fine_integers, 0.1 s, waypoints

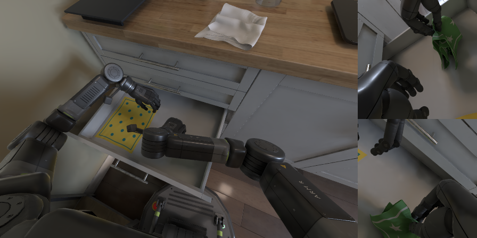R 406 135 604, 0 0 -100, 98 -17 0, 1, tips 11 34 125, 18 49 125, 4 51 126, -12 48 122, -28 49 109. L 502 274 612, -1 0 -100, 0 100 0, 26, tips 15 -26 124, 21 -67 126, 4 -67 125, -13 -68 122, -27 -70 109. Base. Head 14 46. Camera 210 22 1153, 44 17 -88, 23 -97 -7
40561,13488,60441,-24069,-20188,22,103,1135,3417,12471,1784,4923,12507,385,5117,12571,-1226,4816,12215,-2784,4928,10931,50235,27360,61217,-45,-31359,73,2618,1493,-2601,12422,2101,-6711,12550,373,-6727,12502,-1264,-6778,12174,-2748,-6998,10919,0,0,0,2445,8039

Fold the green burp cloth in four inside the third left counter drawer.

40580,13497,63129,-24047,-20220,36,5,1734,5892,11593,1988,3578,11945,419,4444,12175,-1208,4783,12171,-2775,4925,10932,50215,27339,61156,-182,-31372,49,2612,1490,-2611,12422,2078,-6792,12525,375,-6755,12511,-1261,-6806,12170,-2739,-7005,10916,4,-39,-3,2371,8086
